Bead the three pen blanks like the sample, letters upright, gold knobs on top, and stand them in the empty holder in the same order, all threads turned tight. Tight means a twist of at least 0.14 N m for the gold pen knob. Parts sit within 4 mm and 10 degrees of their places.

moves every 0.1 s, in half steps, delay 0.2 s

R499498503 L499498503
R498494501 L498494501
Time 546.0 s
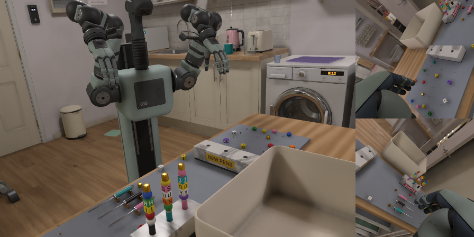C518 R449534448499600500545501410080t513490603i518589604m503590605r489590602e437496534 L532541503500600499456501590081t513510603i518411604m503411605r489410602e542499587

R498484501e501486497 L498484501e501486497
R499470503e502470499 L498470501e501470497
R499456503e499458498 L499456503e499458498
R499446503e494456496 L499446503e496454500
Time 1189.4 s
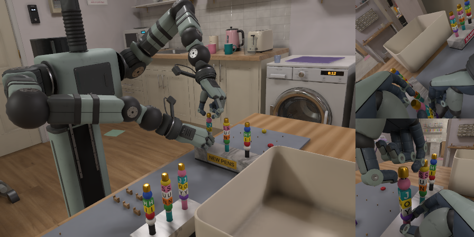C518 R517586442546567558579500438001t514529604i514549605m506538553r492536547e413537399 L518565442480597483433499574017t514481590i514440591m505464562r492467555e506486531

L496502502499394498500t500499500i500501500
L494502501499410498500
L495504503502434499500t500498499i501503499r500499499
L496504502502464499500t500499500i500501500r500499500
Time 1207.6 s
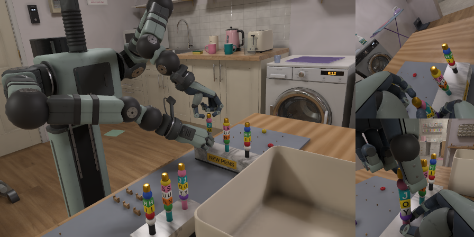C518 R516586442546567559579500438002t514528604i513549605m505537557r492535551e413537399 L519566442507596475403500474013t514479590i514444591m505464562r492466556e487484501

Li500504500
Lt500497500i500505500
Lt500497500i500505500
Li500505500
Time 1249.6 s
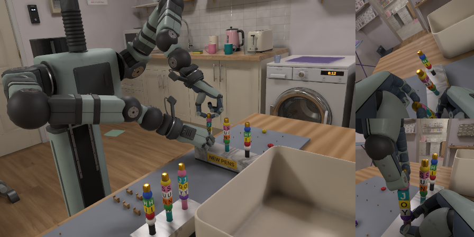C518 R517586443546567558579500438002t514528604i514548605m506538552r492536547e413537399 L520566442491597476406500535006t515478591i516455592m505463563r492466556e498482519

L499498498500590500500t500489495i502510494m500500497
L499498498500590500500m500500497r500500498
L499498498499588503500r500500498
L497498499499588503500m500500497r500500498
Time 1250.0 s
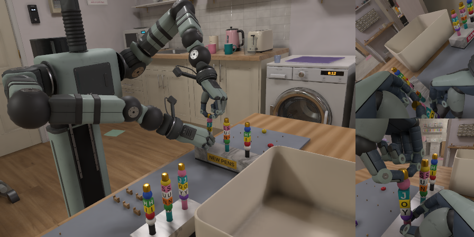C518 R517586443546567558579500438002t514528604i514548605m506538552r492536547e413537399 L519566442478597486447500585003t515475591i516455592m506463560r492466553e508489533

L498500501498576501500
L496500502500558500500t500493496i501508495r500500499
L496500502503532501500t500497499i500503499m500500501
Lt500501500i500499500r500500501
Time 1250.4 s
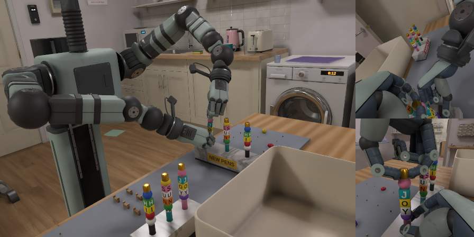C518 R517586442546567558579500438002t514528604i514548605m506538552r492536547e413537399 L519566441475597500505501600003t515475591i516455592m506463556r492466551e511495529

hold
Lt500501500i500499500
L498498501500500500500t500501500i500499500
Lt500504500i500497500
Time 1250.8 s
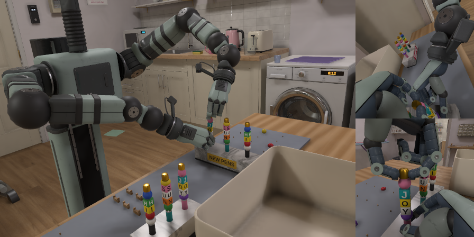C518 R517586443546567558579500438002t514529604i514548605m506538552r492536547e413537399 L519567442475597505519500598005t515476591i516453592m506463557r492466552e511496526

Lt499507499i499491499m500500502r500500501
Lt498509500i498487499m500500503r500500502
Lt498505499i498490499m500500504r500500503
Lt499501500
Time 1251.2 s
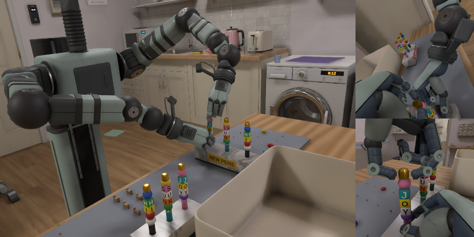C518 R517586443546567559579500438002t514529604i514548605m506538552r492536547e413537399 L519566442475597505519500598013t515481591i516448592m506463558r492466552e511496526

Lt500498500i499499500m500500502r500500502
Lt500497500
hold
L499498503500496500500m500500501
L499496503500478500500
L499494503500454500500e501492530
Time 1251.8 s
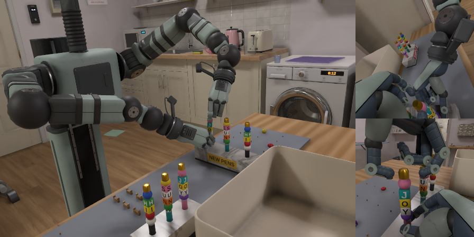C518 R517586443546567558579500438002t514529604i514548605m506538552r492536547e413537399 L519566442475597505519500598018t514482590i514440591m505463562r492466555e511496526

L497494504500424500500
L498496505499402498500
L498496505501392497500
L500498504502392499500
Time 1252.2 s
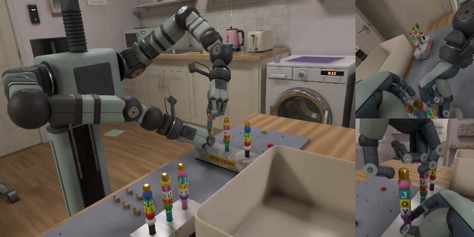C518 R517586443546567559579500438002t514529604i514548605m506538552r492536547e413537399 L519566442474596497487500599017t514481590i514440591m505463563r492466555e511493532

L499498503502390499500
L497498504501390497500e441466406
Ri501491497 L496500502501390497500
L496502502501394497500t500499500i500502500
